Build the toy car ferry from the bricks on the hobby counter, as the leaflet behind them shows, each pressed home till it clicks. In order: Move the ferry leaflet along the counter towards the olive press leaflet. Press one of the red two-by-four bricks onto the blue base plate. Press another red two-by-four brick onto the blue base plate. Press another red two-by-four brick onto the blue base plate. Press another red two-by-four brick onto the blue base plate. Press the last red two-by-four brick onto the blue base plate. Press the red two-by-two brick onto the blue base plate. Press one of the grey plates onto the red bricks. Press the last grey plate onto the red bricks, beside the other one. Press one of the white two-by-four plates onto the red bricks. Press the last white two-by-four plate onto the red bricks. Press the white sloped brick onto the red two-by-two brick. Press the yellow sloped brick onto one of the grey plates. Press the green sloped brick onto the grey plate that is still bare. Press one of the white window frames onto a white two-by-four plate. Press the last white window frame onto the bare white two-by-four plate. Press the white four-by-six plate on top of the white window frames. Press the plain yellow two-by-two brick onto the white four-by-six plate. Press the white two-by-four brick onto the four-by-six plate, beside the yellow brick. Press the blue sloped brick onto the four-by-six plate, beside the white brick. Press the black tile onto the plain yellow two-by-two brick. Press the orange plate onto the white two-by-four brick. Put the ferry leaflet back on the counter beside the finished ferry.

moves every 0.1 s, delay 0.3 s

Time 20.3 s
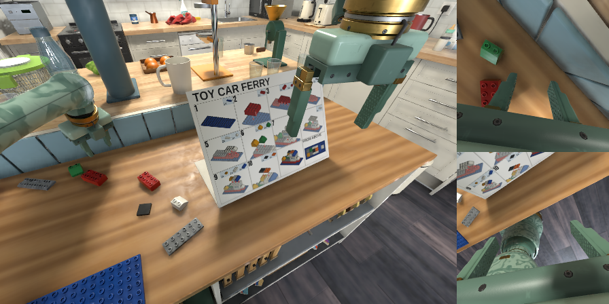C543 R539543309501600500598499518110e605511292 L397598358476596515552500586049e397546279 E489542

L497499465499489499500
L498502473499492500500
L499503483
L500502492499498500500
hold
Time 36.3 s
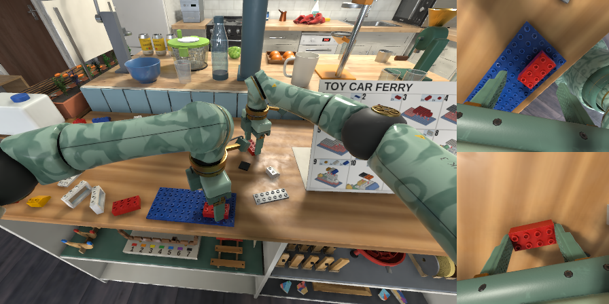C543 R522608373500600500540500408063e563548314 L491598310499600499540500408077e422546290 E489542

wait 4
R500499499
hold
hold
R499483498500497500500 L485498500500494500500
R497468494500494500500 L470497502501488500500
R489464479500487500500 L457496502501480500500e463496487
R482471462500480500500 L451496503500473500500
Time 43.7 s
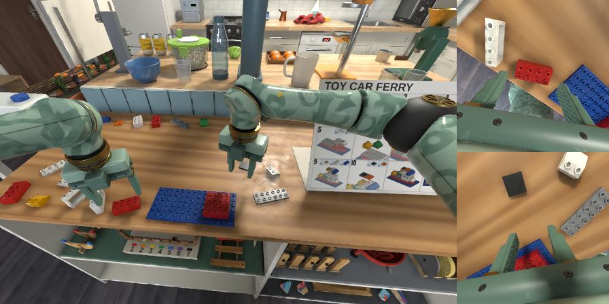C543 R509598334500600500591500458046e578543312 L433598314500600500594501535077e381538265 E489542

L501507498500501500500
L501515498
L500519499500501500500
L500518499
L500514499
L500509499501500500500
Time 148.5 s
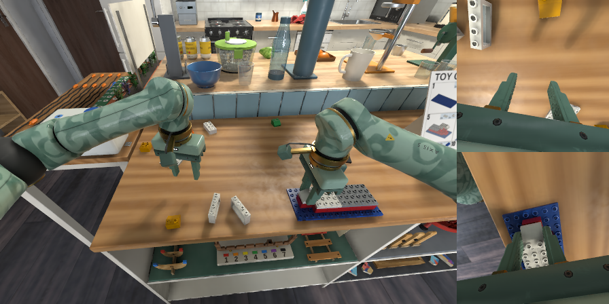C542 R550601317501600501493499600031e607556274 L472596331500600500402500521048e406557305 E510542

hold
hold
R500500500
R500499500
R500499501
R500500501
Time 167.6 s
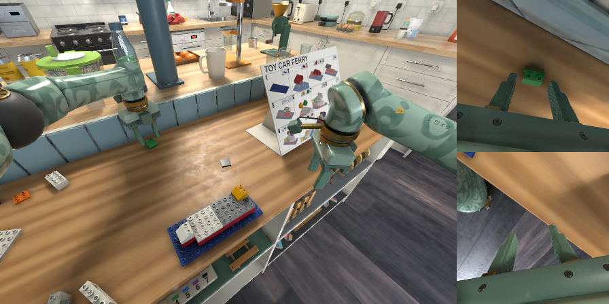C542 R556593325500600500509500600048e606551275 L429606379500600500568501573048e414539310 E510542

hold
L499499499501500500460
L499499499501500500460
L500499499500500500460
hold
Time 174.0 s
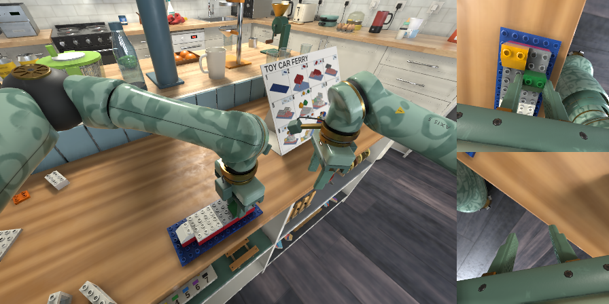C542 R556593325500600500509500600048e606551275 L505600308500600500554500416030e434531313 E510542

L500500499500500500508
hold
hold
hold
hold
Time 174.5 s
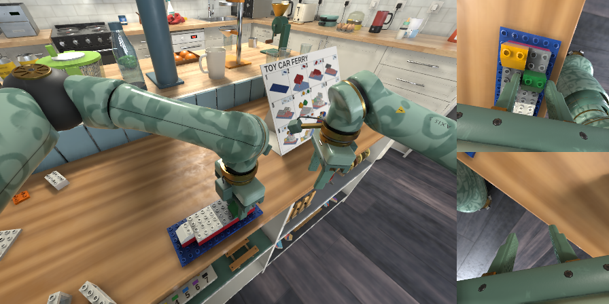C542 R556592325500600500509500600048e606551275 L505600308500600500554500416038e434531313 E510542

R503495503 L499486499
R505491506 L497474499500500500540
R504492504 L485476499500500500540
L473487499500500500540
L471494499500500500510
L478497499
L488499499
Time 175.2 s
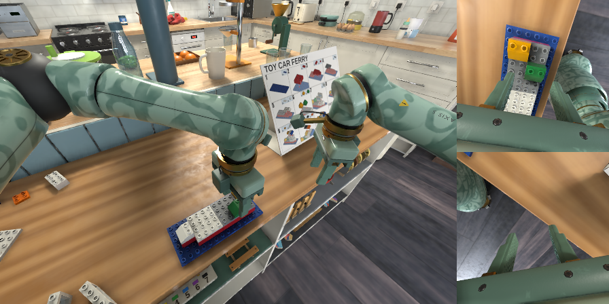C542 R557590327500600500509500600048e606549276 L500592308500600500554500416080e427525312 E510542

hold
hold
hold
B499499503
B496498513
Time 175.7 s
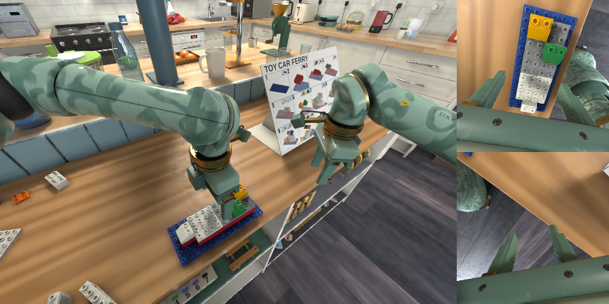C542 R557590327500600500509500600048e606549276 L493591308500600500554500416081e421525310 E510542

B492495528
B489492542
B485490554
B482488563
B481487570
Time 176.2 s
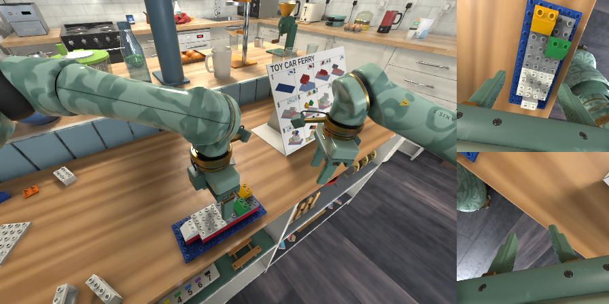C542 R557590327500600500509500600048e605549277 L493591307500600500554500416081e420525308 E510542

B480486573
B480486573
B481487570
B482488563
B485490553
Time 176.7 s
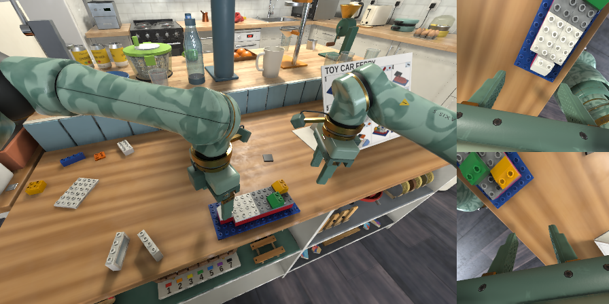C542 R557590327501600500509500600048e605549277 L493591307500600500554500416081e419525307 E510542

R500500499500500501500 B489493541
R500500500 B492495527
B496498512
hold
hold
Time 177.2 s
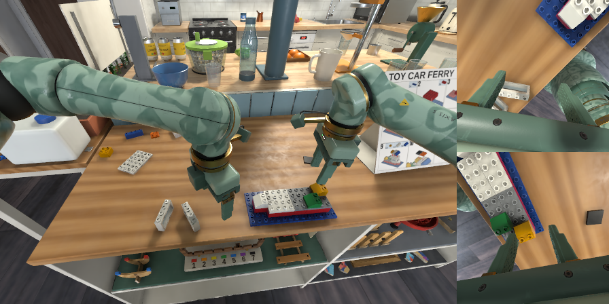C542 R557590327500600500509500600048e606549276 L493591308500600500554500416081e421525309 E510542

R500500500
hold
hold
hold
L485500499
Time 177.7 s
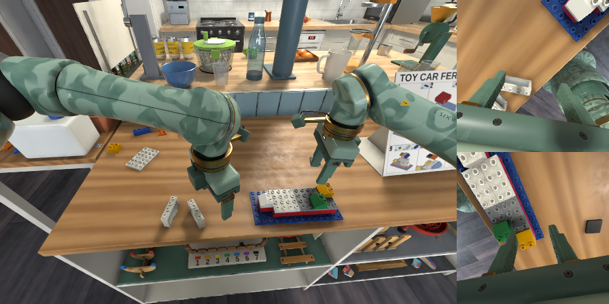C542 R557590327500600500509500600048e606549276 L493591308500600500554500416081e421525310 E510542

L471502499
L469504499
L476505499500501500500
L488504499
L496501499
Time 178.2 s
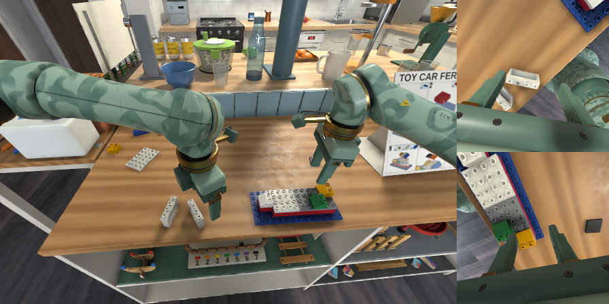C542 R557590327500600500509500600048e607549276 L484592308500600500554500416081e412526308 E510542

hold
hold
L499507500
L498514500
L499520500
L499523499
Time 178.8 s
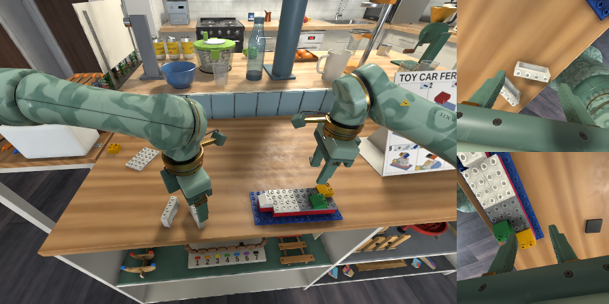C542 R557590327500600500509500600048e606549276 L481593307500600500553500415081e409528307 E510542

L500518499
L500510500500500500500
L500504500
hold
L500500499
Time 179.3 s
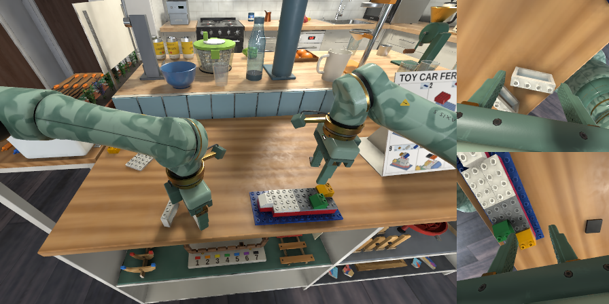C542 R557590327500600500509500600048e606549276 L480603307500600500553500415081e409534308 E510542

L500500499500500500460
L500500499500500500460
L500499500500500500460
L500499500500500500490
L500499500500500500490
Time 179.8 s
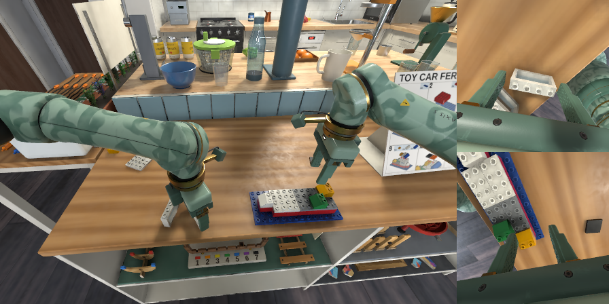C542 R557590327500600500509500600048e606549276 L480604307500600500553500415063e409534308 E510542

L500499499500500500490
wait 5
R515499499 L503482500500497500500
R531499499 L509465502500491500500
R543499499 L528463507500482500500
R549500500 L547470512500474500500
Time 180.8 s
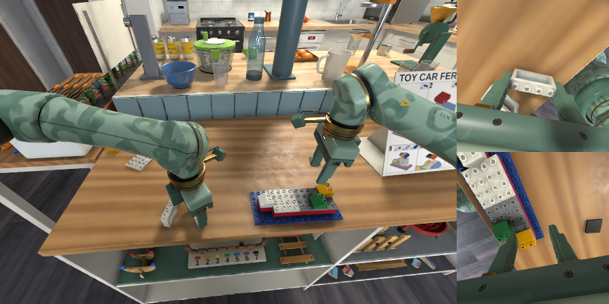C542 R560590327500600500509500600048e608549274 L481601307500600500555500416063e410532307 E510542

R548500500 L559478515500467500500
R542500499 L563484516501463500500
R533499499 L563489516501462499500
R525499500 L562492516501464499500
R513499500 L559496516501469499500
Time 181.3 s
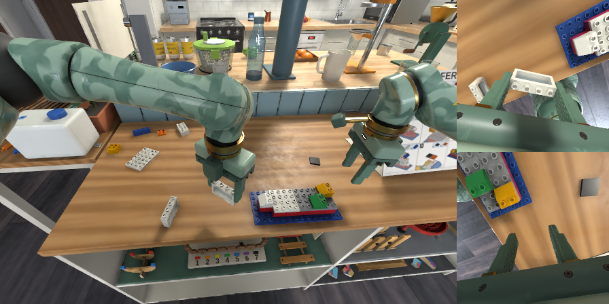C542 R583590327499600500509500600048e618547265 L505587314499600499588501453063e434517310 E510542

R504499499 L552501513501475499500
L537509509501483499500
L522514506502491499500
L510511504
L502504501500499499500
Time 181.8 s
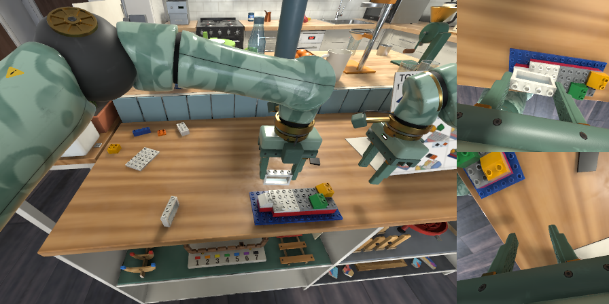C542 R590590327500600500509500600048e620546262 L533586321499600499600502503063e464517306 E510542

L499500500
hold
R500500500
hold
L500502499
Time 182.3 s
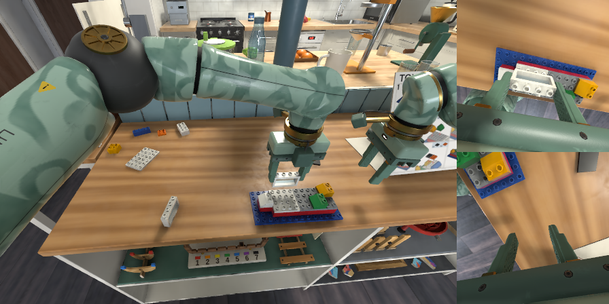C542 R590590327500600500509500600048e620546262 L536589322500600499600500506063e467519306 E510542

L500506498
L500509498
L500510498
L500509499
L499506499
L499504499
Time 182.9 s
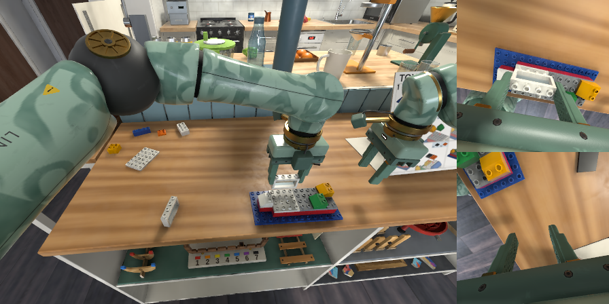C542 R590590327500600500509500600048e620546262 L536592322500600499600501506063e467521306 E510542

L499503499
L499502500
L498501500
L498501499
L499501498
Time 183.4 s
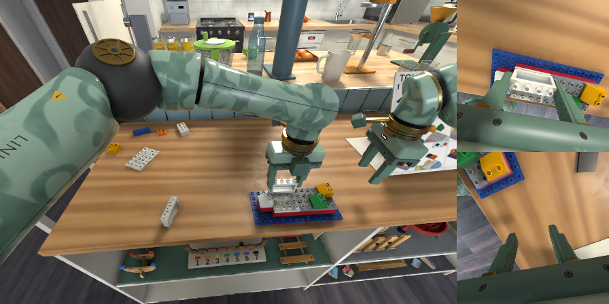C542 R590590327500600500509500600048e620546262 L536595321500600499600500506063e467523307 E510542

L500501498
L501501498
L501501499
hold
L500501500
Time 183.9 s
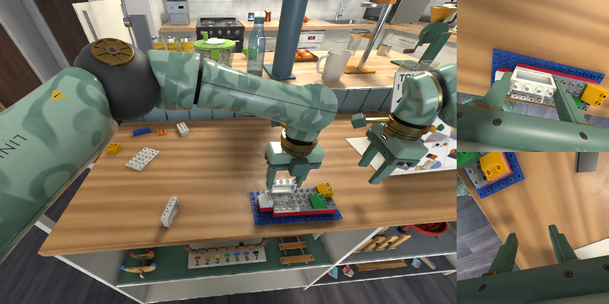C542 R590590327500600500509500600048e620546262 L535595321500600500600500506063e467522307 E510542

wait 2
L500504500
L500508500
L500512500
L500514500
L500514500
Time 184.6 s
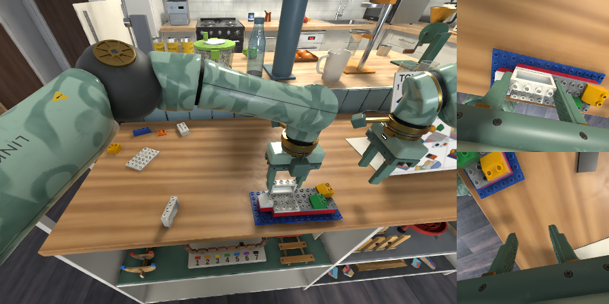C542 R590590327500600500509500600048e620546263 L535596321500600500600500506063e467523307 E510542

L500513500
L500508500
L500503500
L500500500
L500499500
